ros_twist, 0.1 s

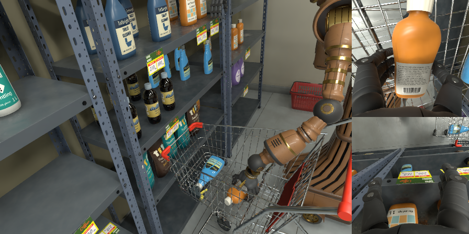R 665 39 1306, 0 0 -100, 0 100 0, 126, tips 0 -75 145, 23 74 147, 0 74 147, -23 74 147. L 331 611 568, 28 -5 -96, 91 -32 28, 76, tips 0 54 144, 23 -40 146, 0 -40 146, -23 -41 146. Camera 74 1415 1547, 51 -68 -52, -84 -53 -13

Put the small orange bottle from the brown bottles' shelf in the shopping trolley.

right_twist: {linear: {x: 0.000, y: 0.000, z: 0.000}, angular: {x: 0.00, y: 0.00, z: 0.00}}
right_gripper: {position: 0.126}
right_thumb: {thumb_x: 0.000, thumb_y: 0.000, thumb_z: 0.000}
right_index: {index_x: 0.000, index_y: 0.000, index_z: 0.000}
right_middle: {middle_x: 0.000, middle_y: 0.000, middle_z: 0.000}
right_ring: {ring_x: 0.000, ring_y: 0.000, ring_z: 0.000}
left_twist: {linear: {x: -0.008, y: 0.001, z: 0.037}, angular: {x: 0.00, y: 0.00, z: 0.00}}
left_gripper: {position: 0.086}
left_thumb: {thumb_x: 0.000, thumb_y: 0.053, thumb_z: 0.000}
left_index: {index_x: 0.000, index_y: -0.062, index_z: 0.000}
left_middle: {middle_x: 0.000, middle_y: -0.062, middle_z: 0.000}
left_ring: {ring_x: 0.000, ring_y: -0.062, ring_z: 0.000}
